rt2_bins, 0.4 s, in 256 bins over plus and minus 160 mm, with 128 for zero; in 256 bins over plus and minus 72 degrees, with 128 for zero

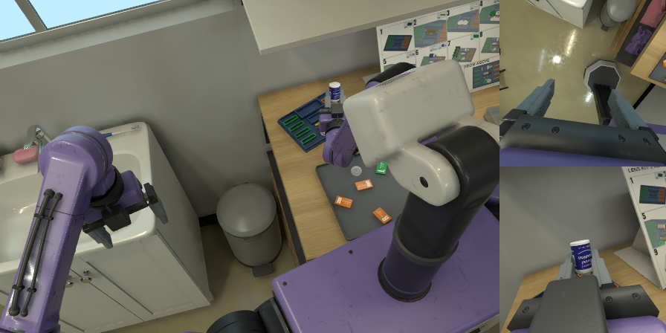R 661 -256 928, 89 -45 -3, -45 -89 0, 31. L 340 341 1205, 0 0 -100, 0 -100 0, 94. Base. Camera -71 197 1827, 56 -12 -82, -39 -91 -14

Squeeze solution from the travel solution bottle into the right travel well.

0 128 128 128 128 128 128 252 128 128 128 128 128 128 0 128 128 128
